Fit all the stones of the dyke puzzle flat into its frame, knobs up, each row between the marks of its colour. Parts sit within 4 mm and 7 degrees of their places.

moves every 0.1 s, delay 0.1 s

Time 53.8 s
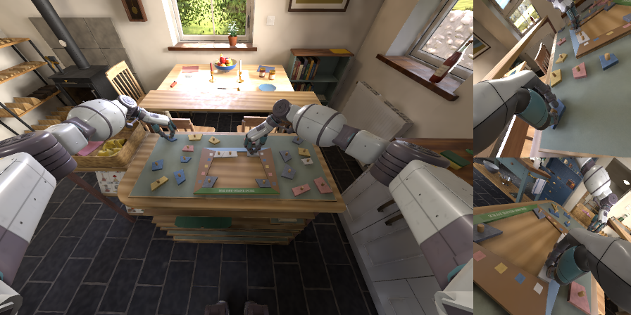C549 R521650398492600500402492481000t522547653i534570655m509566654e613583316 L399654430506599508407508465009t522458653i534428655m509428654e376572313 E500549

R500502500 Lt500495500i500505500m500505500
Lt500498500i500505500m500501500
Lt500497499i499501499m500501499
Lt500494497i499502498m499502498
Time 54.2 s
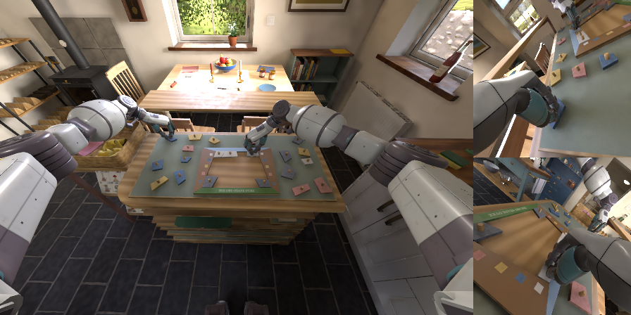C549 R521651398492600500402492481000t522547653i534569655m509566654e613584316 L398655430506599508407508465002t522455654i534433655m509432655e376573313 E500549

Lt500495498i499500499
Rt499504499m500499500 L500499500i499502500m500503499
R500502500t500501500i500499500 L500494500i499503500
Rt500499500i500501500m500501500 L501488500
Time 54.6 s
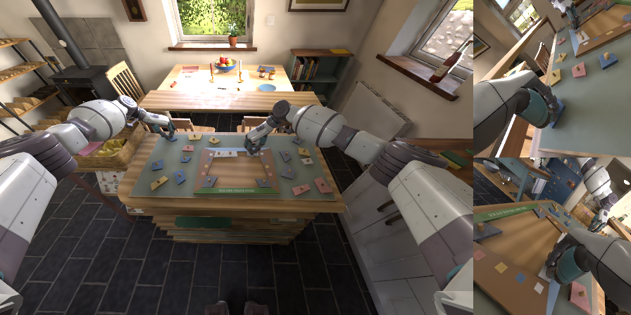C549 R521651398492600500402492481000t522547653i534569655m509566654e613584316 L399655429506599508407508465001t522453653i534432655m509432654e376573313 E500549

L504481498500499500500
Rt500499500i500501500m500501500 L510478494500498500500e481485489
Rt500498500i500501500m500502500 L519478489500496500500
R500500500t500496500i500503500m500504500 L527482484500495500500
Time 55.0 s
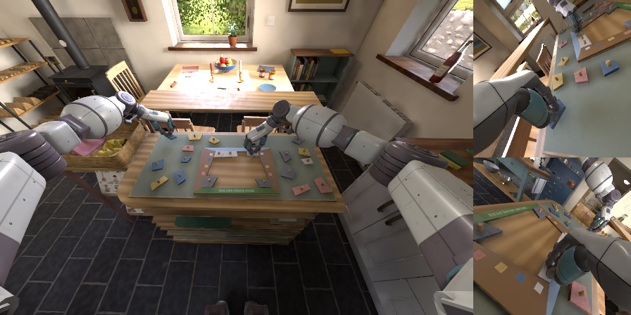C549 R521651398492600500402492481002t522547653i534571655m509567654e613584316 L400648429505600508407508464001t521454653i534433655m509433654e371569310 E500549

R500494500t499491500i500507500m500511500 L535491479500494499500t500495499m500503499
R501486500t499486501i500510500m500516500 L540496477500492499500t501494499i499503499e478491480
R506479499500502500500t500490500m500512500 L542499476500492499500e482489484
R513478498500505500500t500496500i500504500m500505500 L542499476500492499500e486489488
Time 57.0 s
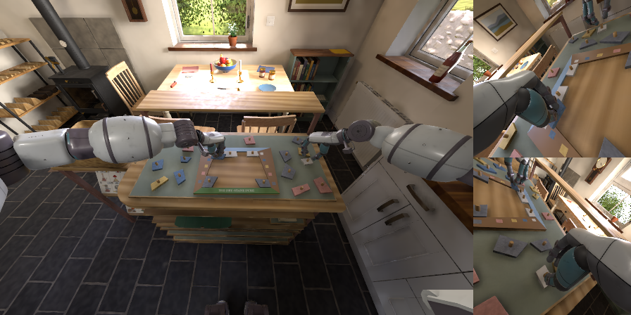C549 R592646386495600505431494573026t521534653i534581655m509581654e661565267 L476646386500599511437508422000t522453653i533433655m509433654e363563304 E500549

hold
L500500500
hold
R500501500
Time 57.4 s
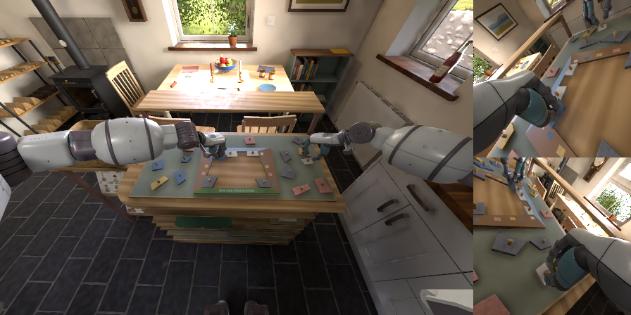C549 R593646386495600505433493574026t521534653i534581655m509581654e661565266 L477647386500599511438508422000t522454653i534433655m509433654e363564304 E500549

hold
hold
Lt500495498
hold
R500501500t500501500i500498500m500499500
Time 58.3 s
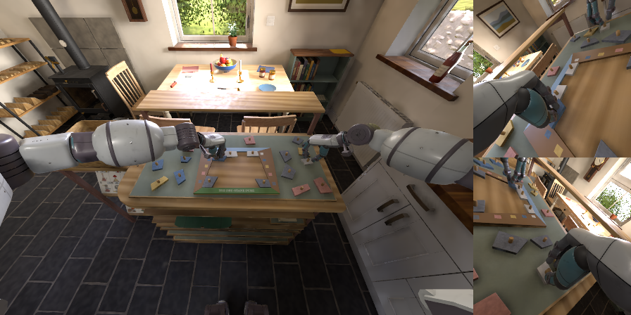C549 R593650385495600504433494574018t521538653i534576655m509578654e661566267 L476649386501599510441509420000t522454653i534433655m509433654e363565304 E500549

R500508500i500494500m500496500 L499507502500500500500m499503499
R500505500t500504500i500495500m500496500 L499505502
R500503500t500504500i500495500m500496500 L499504502
Rt500504500i500494500m500496500 L499505501
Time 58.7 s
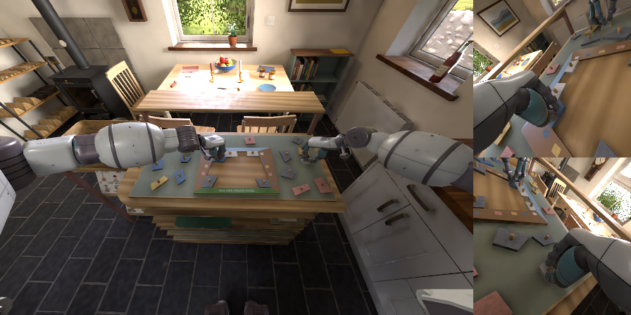C549 R593653386495600505432494573009t522542653i534569655m509573654e661567267 L476652386501600510441509420000t521453653i534433655m509433654e363567304 E500549

Rt500504500m500496500 Lt500496499m500502499
Rt500504500m500495500 L500502500
Rt500499500m500495500
Rt500503499i499497499m500499499
Rt500506498i499496498 Lt501495498
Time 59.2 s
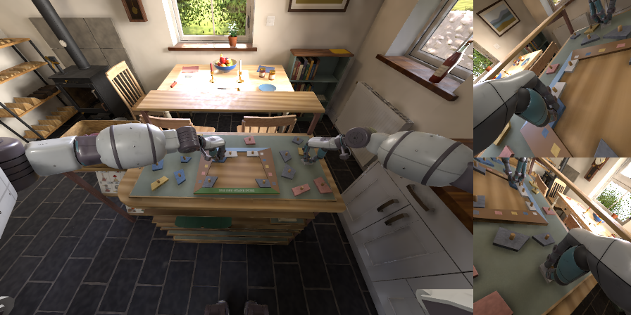C549 R593653386495600505432494573002t522544653i534565655m509568655e661567267 L476653387501599510441509420000t521453653i534433655m509433654e364568304 E500549

Rt500505499i499497499
R500499500t500506498m500498499
R500494501t500504499 Lt500499499i499499499m500498499
R499488501i499497499 L500502500t500507500i500492500m500491500
R495481501 Lt500512500i500488500m500487500
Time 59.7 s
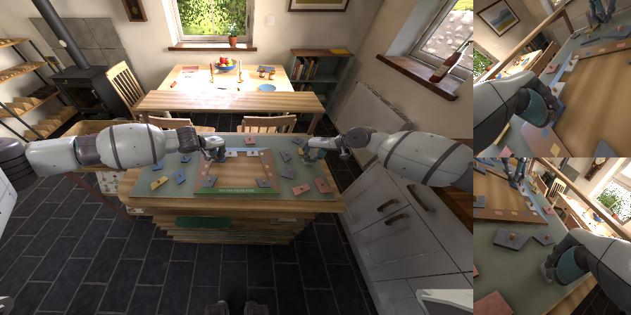C549 R593652385496600504433494574000t521546653i534564655m509569654e661567267 L476653387501599510441509420000t521453653i534433655m509433654e364568304 E500549

R489478502500501500500t501505499 L500501500t500513501i501488500m500487501
R479478503 L500500500t500512501i500492500
R470482505500501500500 L500498500t500506501
R461490506500501500500m500497499e492501518 L499492500t500501500i499499500
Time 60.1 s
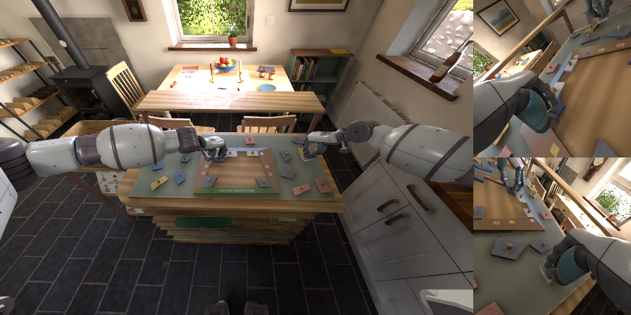C549 R588644386495600505433493574000t521546653i534564655m509569654e661565268 L476653387501600510441509420025t521465653i534420655m509420654e364568304 E500549

R456497507500502500500e489504522 L498486500500499500500t500498500
R454500506500502500500e486507524 L493481500500498500500
R454500506500502500500 L487479499500495500500
R454500506500502500500 L473486497499491499500m500501500
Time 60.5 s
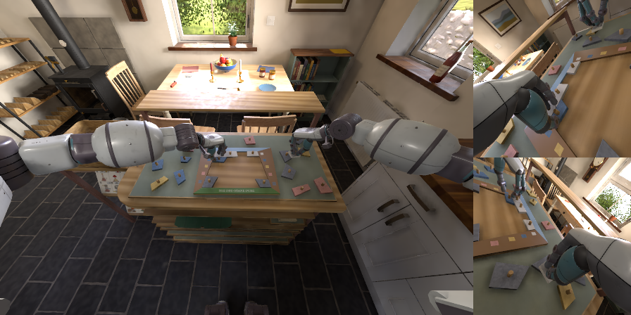C549 R571641388496600504435494576000t522546653i534564655m509569654e656567276 L475648386501599510442509419027t521466653i533419655m509418654e362566302 E500549

R453501505500502500500t500506498 L459496495499486499500
R453500506500502500500 L446501494499482498500e473498468
R453499506500502500500 L440500494499480498500e472495465
R454500506501502500500 L437500493499479499500e474494464
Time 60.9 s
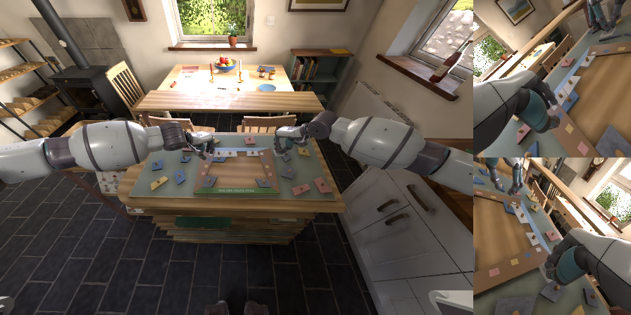C549 R552641391496600504437494578000t521546653i534564655m509569654e649572286 L459644385501600509458509410026t521465653i533419655m509419654e353564293 E500549

R454500506 L438500493499479499500e477495465
R454500506501502500500 L438500494499479500500e479493466
R455501506500502500500 L438501494499479500500e482493468
R454500507500502500500 L438500494499479500500e484492470
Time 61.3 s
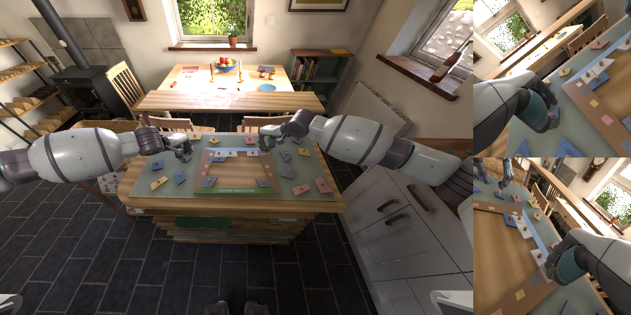C549 R532641393496600504439494579000t521546653i534564655m509569654e639577297 L432645382500600508487508401026t521465653i533419655m509419654e343562278 E500549

R455501506500502500500 L438501494499479499500e485492472
R458504505 L444503494499481500500e488493477
R465507505501501500500 L452504495499484500500
R476508504501501500500e481506511 L467507497499489500500
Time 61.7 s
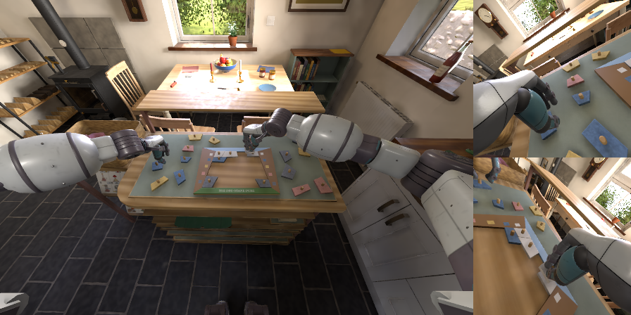C549 R514642395496600504441495581000t521546653i534564655m509569654e627582307 L407645379499600507517507402026t521465653i533419655m509419654e337558266 E500549

R486510501 L480511498499493500500
R494507501 L492508500
R498505500 L498505500500499501500
hold
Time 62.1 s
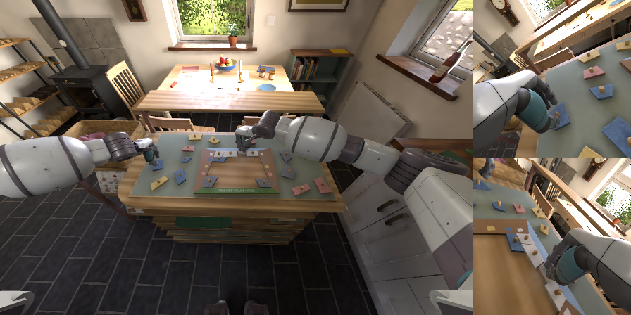C549 R506645397496600504442494581000t521546653i534564655m509569654e621584310 L397648378499600506529506404026t521465653i533419655m509419654e336558263 E500549

L500500500
Rm499496498
hold
hold
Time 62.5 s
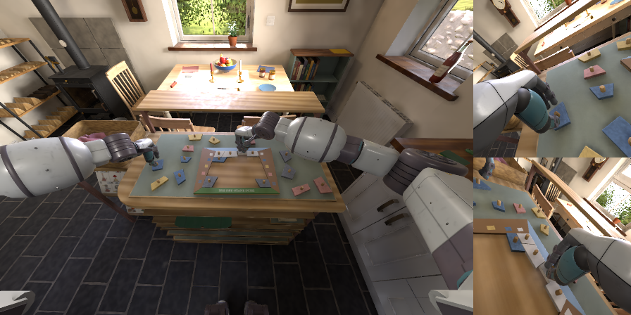C549 R506646397496600504442494581000t521546653i534564655m509569654e621585310 L396649378498600506529506404026t521465653i533419655m509419654e336558263 E500549

R501502501493500505500 L500505500t500496500i500503500m500503500
R502504502486500509500 L499510500t500495500i500505500m500505500
R502504503487500509500t500504499i500499500m500497499 L499513500t500495500i500505500
R501504503493500505500 L500511501t500495500i500505500m500505500
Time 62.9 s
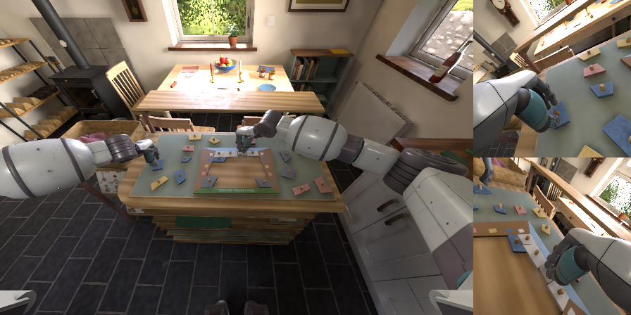C549 R506647397490599495442498582000t521547653i534563655m508568654e621584311 L396651378498600506529506404021t521463653i533421655m509422654e336559263 E500549

R501503501497500502500t500505499i500498500 L500509500t500496500i500505500m500505500
R502502501t500503499i500499499 L499505500t500496500i500505500m500505500
R502501501 L499502499t500496500i500505500m500505500
R502501501 L500501500t500495500i500505500m500505500
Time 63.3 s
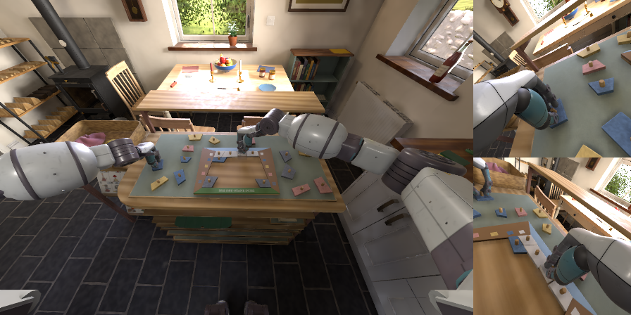C549 R507648397485598488442501581000t522547653i534563655m508569654e620585310 L396654378498600506529506404010t522457653i533427655m509428655e336560264 E500549

R501503499503500498500 Lt500495500i500506500m500505500
R499505498505500496500 Lt500498500i500506500m500505500
R497506497508500494500 Lt500497499i500501499m500501499
R496505497509500493500 Lt501493497i499501498m500502498
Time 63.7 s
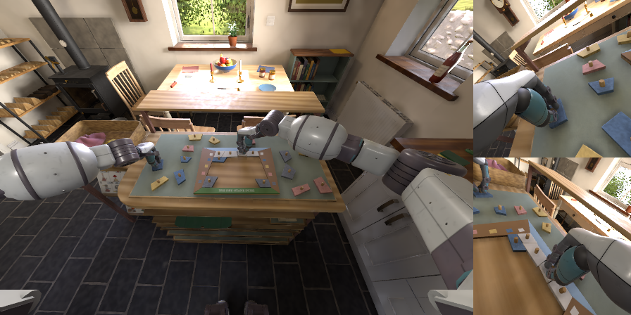C549 R507649397488599492442499582000t522546653i534563654m508569654e620585310 L396654378498600506529506404002t521454654i534433655m509432655e336560264 E500549

R497505497508500494500
R497504498506500496500 Lt501492498i499503499m500504498
Li499504499
R500502500
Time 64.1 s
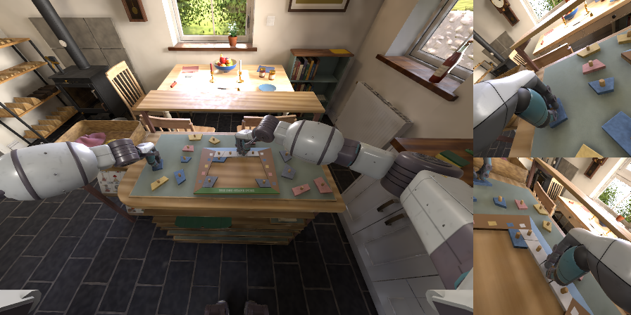C549 R506651396496600503442495581000t522546653i534563654m508568654e620587310 L396655378498600506529506404000t522453653i534431654m509432654e337561264 E500549

L500500500
hold
Rt500505499m500497498
Ri499499500
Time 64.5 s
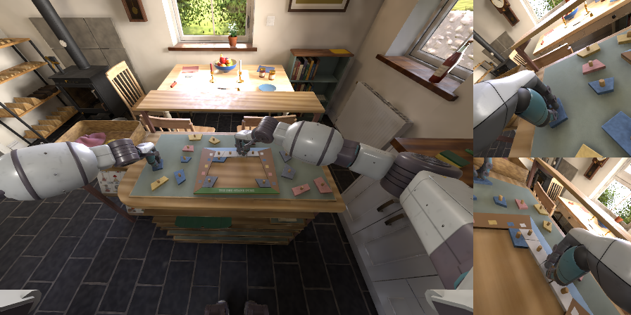C549 R506651396496600503442495581000t522546653i534563654m508568654e620587310 L396655378498600506529506404000t522452653i534432655m509432654e337560264 E500549

Rt500504499m500497499 L500499500
R500502501t500501500i500499500m500499500 L500494500
Rt500499500i501500500m500500501 L501488501
Rt500499500i500501500m500501500 L507481501500503500500
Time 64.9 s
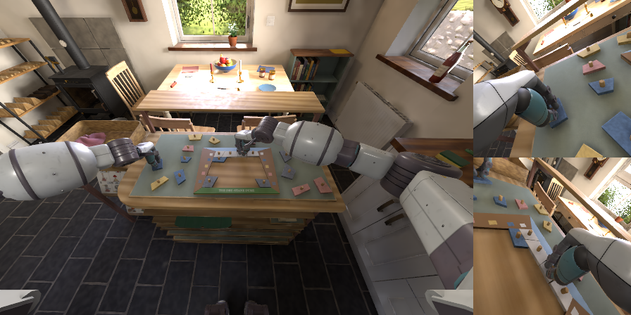C549 R506651396496600503442495581000t522546653i534563654m509569654e620587310 L396653378498600506529506404000t522452653i534432655m509432654e336560264 E500549

Rt500498500i500502500 L516478501500507500500
Rm500502500 L530479502500513500500
R500500500t500496500i500505500m500504500 L544483503499519500500e505496514
R500494500t500491500i501513501m500508500 L557491504499525500500e508499522
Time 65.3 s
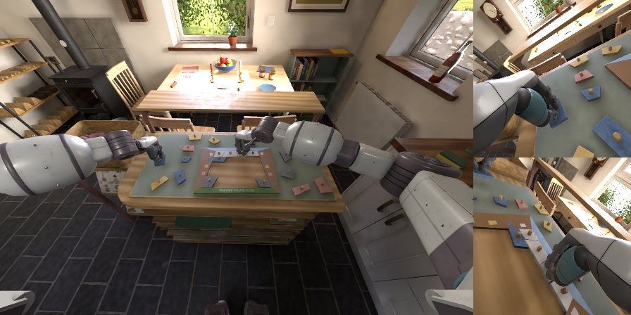C549 R506651396496600503442495581002t522545653i534565654m509570655e620587310 L405645379499600506516506401000t522452653i534432655m509432654e336558264 E500549

R501487501t500487500i500517500m500512499e504492502 L563496505500528500500e512503526
R505481499500502500500t500491500m500509500e507489500 L567500504500529500500e515505530
R511477496501505500500t500496500i499506499m500504500e511489496 L567498504500529499500e518503533
R521487488500510500500t500501500i499501500 L567500504500529499500e521502537
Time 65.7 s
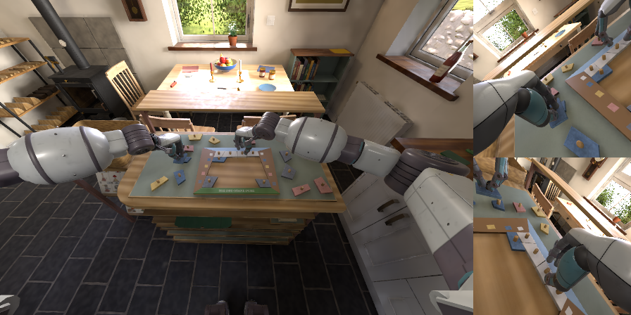C549 R507645396496600504444494582027t521534653i534581654m509582654e621584310 L432643380500600506476506403000t522452653i534432655m509432654e341559274 E500549

R530496483500514500500 L567502503500530499500e524502539
R539499481500518500500 L568500505500530499500e527499542
R544500478500520500500 L567500505500529499500e532497544
R546501477500521499500 L567500505500529499500e536496546
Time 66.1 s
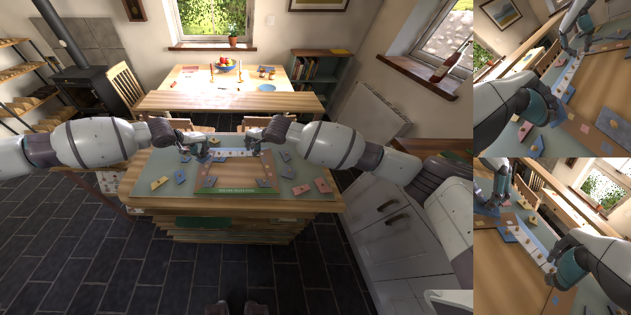C549 R521643389497600505463494593026t521535653i533581654m509581654e630584302 L460643382503600504438505422000t522452653i534432655m509432654e351559291 E500549

R545499477501521499500 L567499505500529499500
R545501476500521499500 L566501505499529500500
R546500477500521499500 L566500505500529500500
R546500477500521499500e521494474 L567499506500530500500
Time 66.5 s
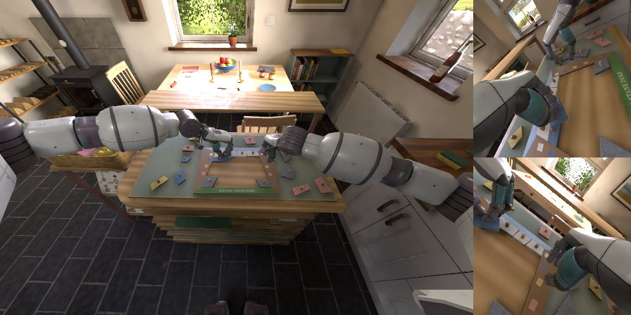C549 R540643379499600506492494600026t521535653i533581654m509581654e641584290 L488643384504600502411505455000t522452653i534432655m509432654e367558310 E500549

R545501477500521499500e519493475 L566502505500529500500
R541503479500519499500e516494478 L561502505500527499500
R535507482500516499500 L552505503500523499500
R524510487499512499500 L536510502500516500500
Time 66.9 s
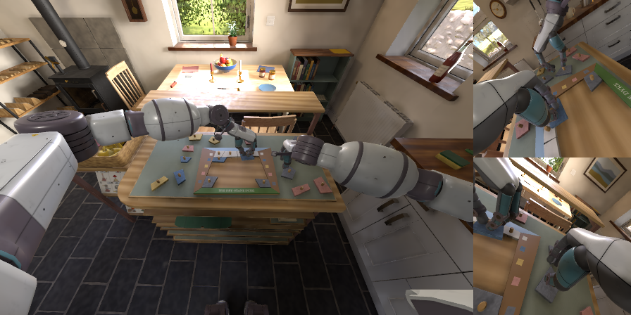C549 R558643371501600507521493598026t521535653i533581654m509581654e649582279 L514643386506600499400505494000t522452653i534432655m509432654e390565325 E500549

R514510493499507499500 L521512502501509500500
R505507497500503499500 L508508502501504499500
R502504498 L502505500
R500501499 L500501500500500500500
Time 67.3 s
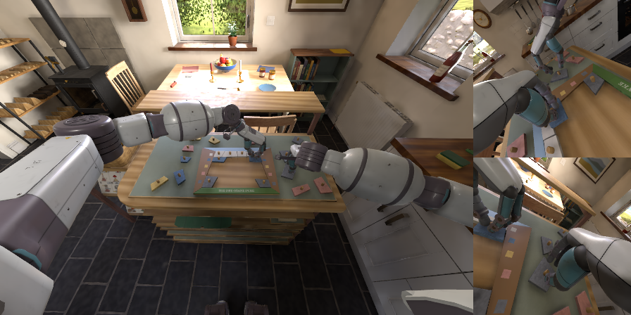C549 R564647367502600506530493595026t521535653i533581654m509581654e652582274 L523648386506600499400506506000t522452653i534432655m509432654e403571329 E500549

hold
hold
hold
hold
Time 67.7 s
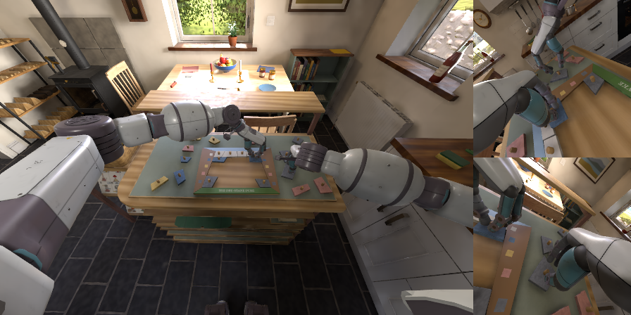C549 R564647367502600506530493595026t521535653i533581654m509581654e652582274 L523648386506600499400506506000t522452653i534432655m509432654e403571329 E500549

hold
hold
hold
R500505500t500501500i500499500m500499500 L501503500500502500500
R499510500t500504500i500496500m500496500 L501506499499504501500e506501502
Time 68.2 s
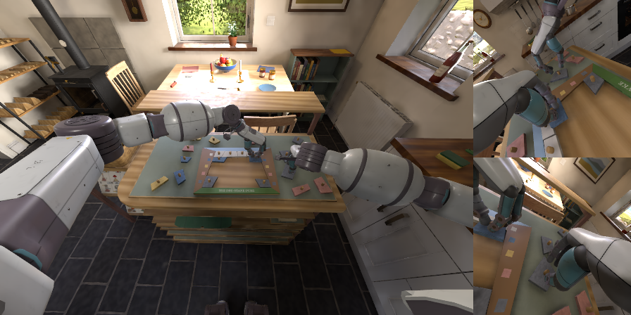C549 R564647367502600506530493595026t521535653i533581654m509581654e652582274 L523648386506600499400506506000t522452653i534432655m509432654e403571329 E500549

R499513499 L500509499e506502502
R499511500t500504500i500495500m500496500 L500509501e503503500
R499509499t500503500i500495500m500496500 L501507502e503504500
R499506499t500503500i500495500m500496500 L502505502e504503500
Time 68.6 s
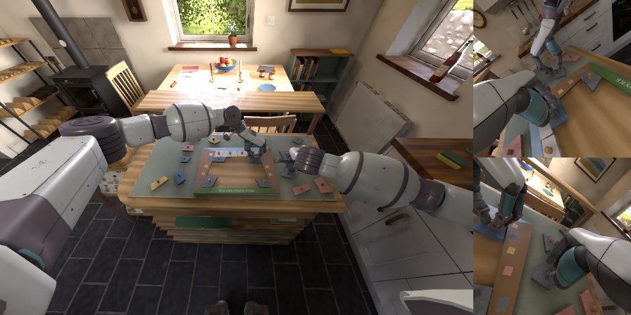C549 R564651367502600506530493595018t522539653i533577654m509577654e651584274 L523651386505600498401505510000t522452653i534432655m509432654e405572329 E500549

Rt500503500i500495500m500496500 L501504502e503502500
R501501501t500503500i500495500m500496500 L500505500
Rt500503500i500495500m500496500 L500505499
Rt500503500i500495500m500495500
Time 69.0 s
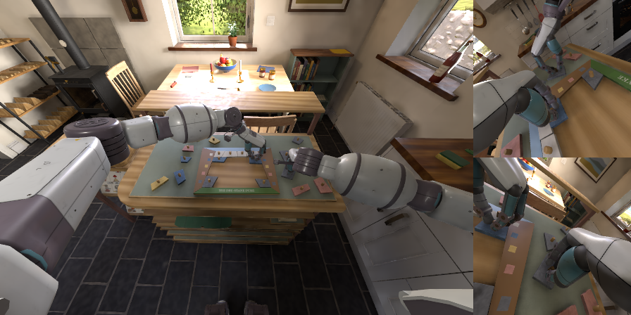C549 R563653367502600506530493595009t522542653i533571655m509573654e651585274 L524653386505600498401505510000t522452653i534432655m509432654e406574330 E500549

Rt500504500i500495500m500495500
R500500500m501500500
Rt499500500i500499500m500499500
Rt500503499i500498499m500498499
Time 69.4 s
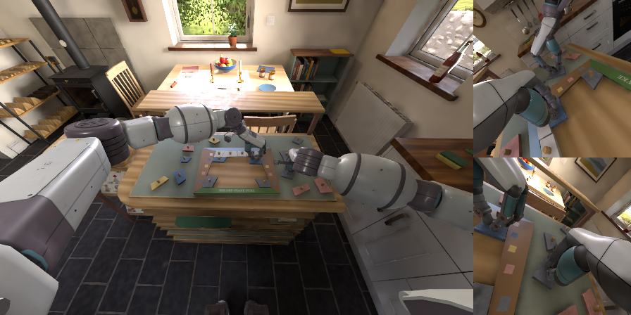C549 R564653367502600506530493595002t522545653i534566655m509569655e651585274 L524653386505600498401505510000t522452653i533432655m509432654e407574330 E500549

R500499500t500504498m500496498 Lt500494498
R500495500t500504499 L500502500t500499499i500500499m500499500
R500489501i499498499 Lt500507500i500493500m500492500
R500484501 Lt499512500i501489500m500487500
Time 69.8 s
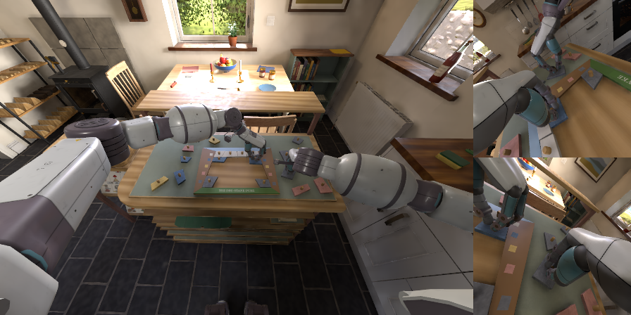C549 R564652367502600506530493595001t522545653i534565654m509569654e651585274 L524653386505600498401505510000t522452653i534432654m509432654e407574330 E500549

R500482500t500504499 L500502500t499513500i501488500m500487500
R500481500i500499500 Lt499513501i500492500m500493500
R499482500e502491503 L499500500t499511501i499497500
R496487500499498500500 L499494500t500510501
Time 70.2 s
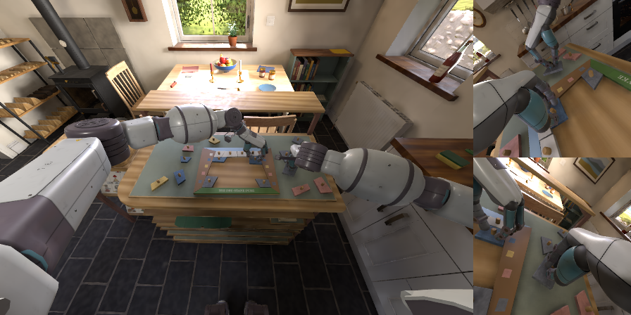C549 R564645367502600506530493595001t522545653i534565654m509568654e652582274 L524653386505600498401505510022t521462652i534419654m509419654e407574330 E500549

R491492499499494500500 L498487500t500507501
R483496497500488500500 L495480500500501499500t500499500
R475498495500482501500 L489478500500503500500t500496500
R468500494500476501500 L478485501500505500500t500495500e486492497
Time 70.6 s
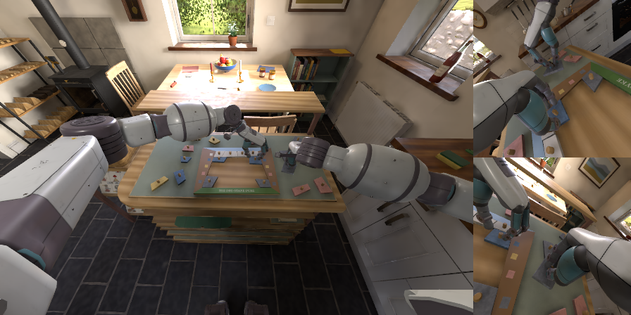C549 R560641366502600506521494597001t522545653i534565655m509568654e652580275 L523648386505600498401505510031t521471653i533419654m509418654e405572329 E500549

R464500494500473501500t500505498i499498499 L468494501500507500500e482496494
R462501493500472501500t500506498m499496499 L457501502500509500500e478501490
R462501493500472501500 L452501502500511500500e478502489
R462500493500472501500 L450500502500511500500e479500489
